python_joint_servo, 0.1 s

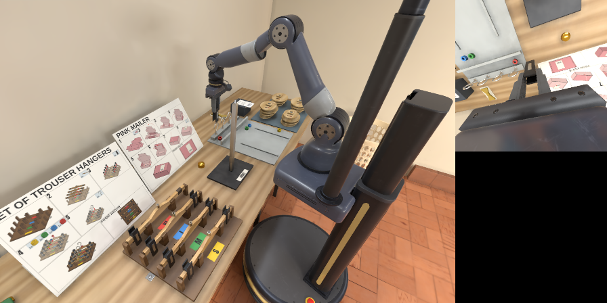R joints -10 44 69 0 66 -6, 586 90 258, 1 0 -100, -27 96 -1, 23. Torso joints 544. Base. Camera -172 795 776, 55 -58 -60, -71 -70 4
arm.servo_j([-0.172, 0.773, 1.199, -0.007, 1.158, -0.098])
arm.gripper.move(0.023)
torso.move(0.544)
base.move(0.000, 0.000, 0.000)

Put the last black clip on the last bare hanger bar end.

arm.servo_j([-0.290, 0.749, 1.190, -0.002, 1.194, 0.018])
arm.gripper.move(0.000)
